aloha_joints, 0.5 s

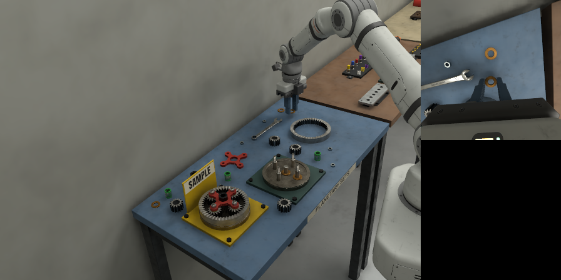R joints 42 56 73 0 51 -16, 552 -448 34, 0 0 -100, -45 -89 0, 27. Torso joints 538. Base. Camera 143 882 814, 42 -73 -54, -89 -44 -11
[0.739, 0.981, 1.266, 0.003, 0.898, -0.276, 0.24, 0.538, 0.000, 0.000, 0.000]

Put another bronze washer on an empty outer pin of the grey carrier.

[0.604, 0.753, 1.658, -0.002, 0.742, -0.201, 0.15, 0.538, 0.000, 0.000, -0.001]
